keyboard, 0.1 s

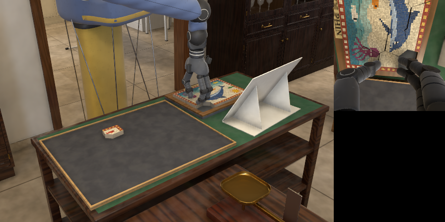R 108 656 1400, 0 100 0, 63 0 -78, 41, tips 0 -32 177, 15 31 178, -15 31 178. Camera 710, -1 46 89, 100 2 0

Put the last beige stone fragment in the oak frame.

> r2
